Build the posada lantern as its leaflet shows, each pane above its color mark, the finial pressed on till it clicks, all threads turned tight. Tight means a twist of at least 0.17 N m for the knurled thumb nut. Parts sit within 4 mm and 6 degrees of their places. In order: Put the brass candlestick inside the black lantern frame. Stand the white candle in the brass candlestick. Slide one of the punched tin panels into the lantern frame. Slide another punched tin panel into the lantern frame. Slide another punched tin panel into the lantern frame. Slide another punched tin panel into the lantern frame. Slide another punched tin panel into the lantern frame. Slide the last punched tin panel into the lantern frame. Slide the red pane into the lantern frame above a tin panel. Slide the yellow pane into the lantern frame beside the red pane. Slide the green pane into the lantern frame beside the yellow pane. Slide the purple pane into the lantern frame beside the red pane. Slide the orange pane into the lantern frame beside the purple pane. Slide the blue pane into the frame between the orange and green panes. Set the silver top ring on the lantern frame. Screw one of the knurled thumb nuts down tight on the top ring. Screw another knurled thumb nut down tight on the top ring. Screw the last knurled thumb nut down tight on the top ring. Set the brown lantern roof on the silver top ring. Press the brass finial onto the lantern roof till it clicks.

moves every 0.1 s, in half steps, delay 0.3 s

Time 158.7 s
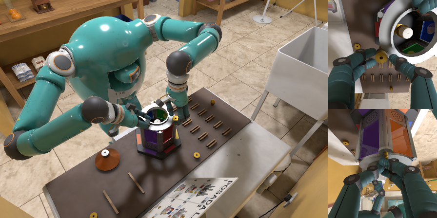C548 R488651370552574543436501577000t500496645i512502645m488503646e393644340 L516649374500600499425501566024t500522645i512480646m488480647e549604440

L499500498500382500500
L501500497500380500500
L501500497500380500500
L502500499501380502500e495480504
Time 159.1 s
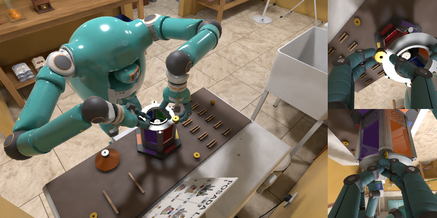C548 R488651370552574543436501577000t500496645i512502645m488503646e393644340 L516649374500600499401500484026t500522645i512479646m488479647e548600440

L502502499501380502500
L502500499500380500500
L504502498500382500500
L502500499500382500500
